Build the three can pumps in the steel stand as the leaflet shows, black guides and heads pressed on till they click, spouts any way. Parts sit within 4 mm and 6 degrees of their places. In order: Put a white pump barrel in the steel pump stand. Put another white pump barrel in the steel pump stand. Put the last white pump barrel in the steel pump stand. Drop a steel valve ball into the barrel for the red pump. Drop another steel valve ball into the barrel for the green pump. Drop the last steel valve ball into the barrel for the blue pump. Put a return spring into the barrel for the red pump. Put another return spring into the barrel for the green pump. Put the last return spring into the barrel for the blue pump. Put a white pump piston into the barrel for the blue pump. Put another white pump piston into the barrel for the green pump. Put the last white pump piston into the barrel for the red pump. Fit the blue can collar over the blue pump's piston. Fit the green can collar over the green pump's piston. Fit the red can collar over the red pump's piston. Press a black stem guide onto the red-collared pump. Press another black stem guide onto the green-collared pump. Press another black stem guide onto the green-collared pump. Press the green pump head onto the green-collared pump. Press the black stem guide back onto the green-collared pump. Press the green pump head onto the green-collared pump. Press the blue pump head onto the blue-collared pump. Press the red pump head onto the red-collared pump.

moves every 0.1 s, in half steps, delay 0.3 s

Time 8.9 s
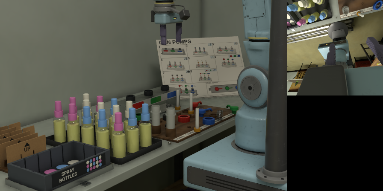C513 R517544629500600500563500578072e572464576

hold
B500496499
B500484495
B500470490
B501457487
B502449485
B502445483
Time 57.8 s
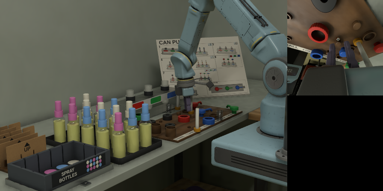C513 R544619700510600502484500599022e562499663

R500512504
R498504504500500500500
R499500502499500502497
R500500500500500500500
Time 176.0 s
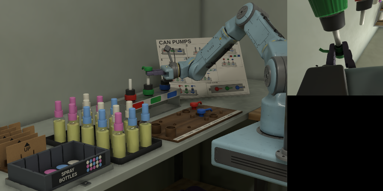C513 R503585727401503484516499401017e601530695

R500508500
R500508500
R500506500
R500506500
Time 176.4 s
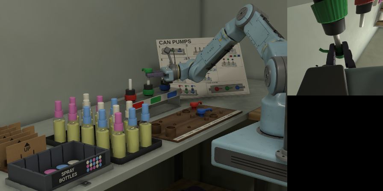C513 R503587727401503484516499401017e601532695

hold
R500506500
R500500500
hold
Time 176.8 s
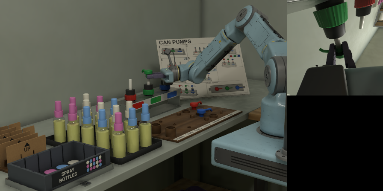C513 R503588727401503484516499401017e601533696

hold
hold
hold
hold
R500502500
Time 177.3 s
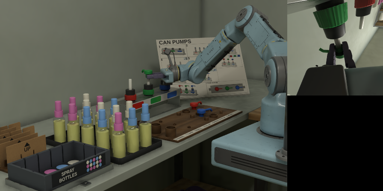C513 R503588727401503484516499401017e601532696

R500504500
R500506500
R500508500
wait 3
R500512500
R500514500
R500518500
R500520500
hold
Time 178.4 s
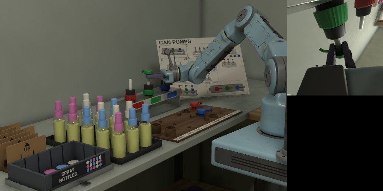C513 R503588727401502484515499401017e601533696

R502520501
hold
hold
R500508500
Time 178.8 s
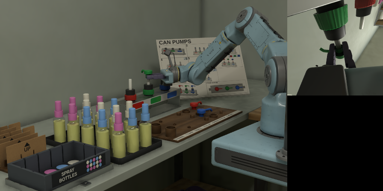C513 R503588727401501485515499401017e601534696

R500502500502500496511
R500500500
hold
hold
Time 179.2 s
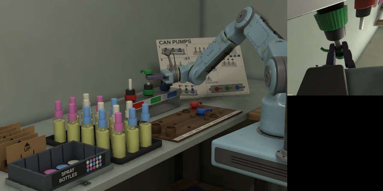C513 R503588726401502484516499401017e601533696

hold
hold
hold
hold
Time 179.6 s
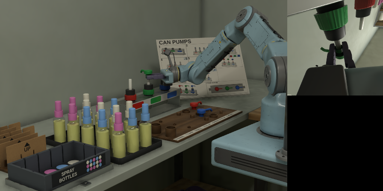C513 R503588727401503484516499401021e601533696

R502500501
R513500506
R524500510
R527500509
R524500505
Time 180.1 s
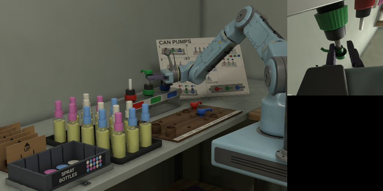C513 R503588727401503484516499401028e601533696

R521498503501500498500
R520498505505500494500
R516490503514498480500
R512482503525496463500
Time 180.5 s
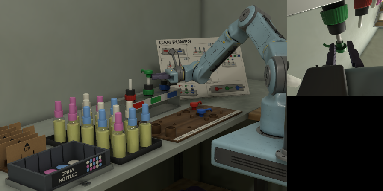C513 R509588728401504485515500401028e605532695

R508476502535494452500
R504474502537490447484
R499470502536488444500
R494470499534486443500
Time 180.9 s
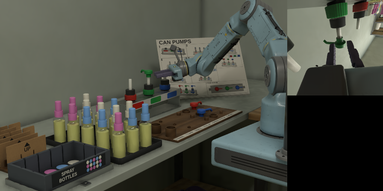C513 R512586729404525484518510402028e600517689

R487476494532482444500
R479480492532478444500
R476486490528478443500
R475492488526476442500
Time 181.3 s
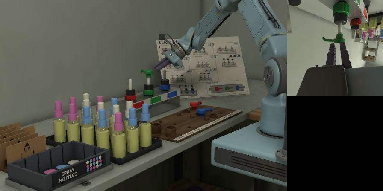C513 R512580729425565488536524410012e584501675

R475502488523474440500
R477508489520474441500
R482516491516474445500
R490520493511478454500
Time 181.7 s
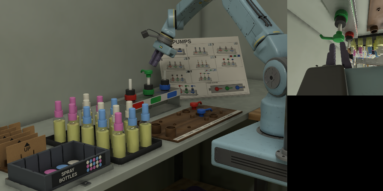C513 R507577727462592494561520423012e564500665

R495516497504488473500
hold
hold
hold
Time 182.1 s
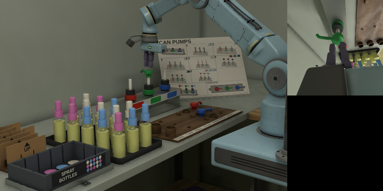C513 R504580726498600500577501436012e551508662

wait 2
R503510499
R503520499
R503522499
R501520498
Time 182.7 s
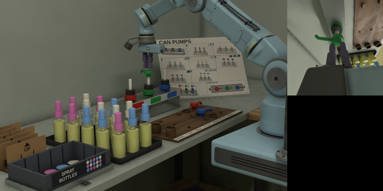C513 R504580726500600499578500437012e550508662

R501526498501500498500
R501532498
R503532499
R502532501
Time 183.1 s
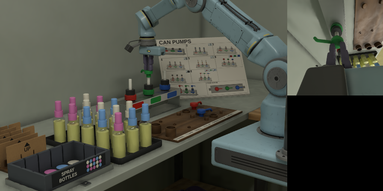C513 R504582726500600500578501437012e550508662

hold
hold
R500512500498500499500
R505494498
R529482492500496500500
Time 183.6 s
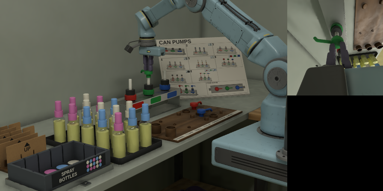C513 R504582725500600501578501437012e550508662

R555478483500490500530
R577500475500488500500
R587528472500486500500
R590548471500482500500
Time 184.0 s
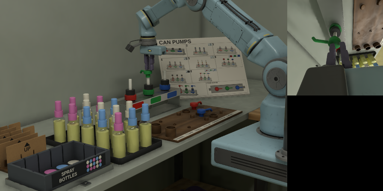C513 R509580724500600500579500439012e554502659

R584560474500482500500
R579570476498482499500
R577572475498482499500
R574572476500482500500
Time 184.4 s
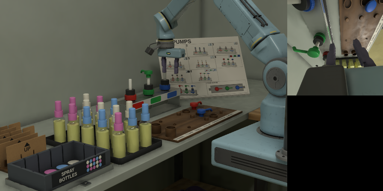C513 R527587718500600501586500449042e564493657

R571574477501484498500e529508528
R561572481501486498500
R549566486500490500500
R527540491500494500500
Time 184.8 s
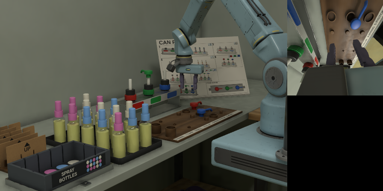C513 R544603712500600500592500461042e570494662

R509512495
hold
hold
R500522500
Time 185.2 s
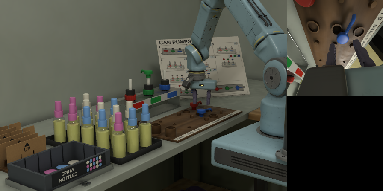C513 R552614709500600500595500468042e573496666

R499540497
R501544498
R503532499
R503518499
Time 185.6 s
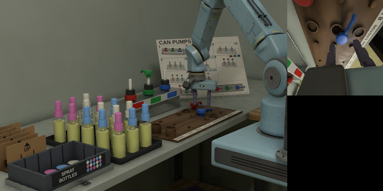C513 R552617708500600500595500468042e571499668

hold
hold
R500500500500500500485
hold
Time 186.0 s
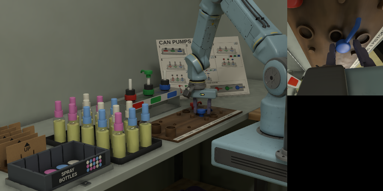C513 R553623708500600500595500467042e570502670

R503500499
hold
hold
R500500500500500500492
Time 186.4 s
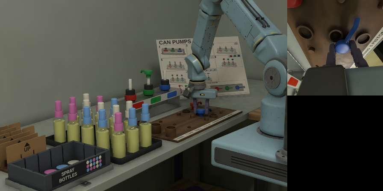C513 R553623708500600500595500467033e571502670

hold
hold
R504482495
R507460495500498500490
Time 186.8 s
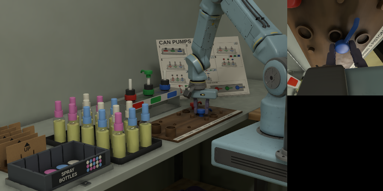C513 R553623708500600500595500467032e571502670

R491438513500488500500
R466426537498476499500
R450424551498462499500
R445426558500454500500
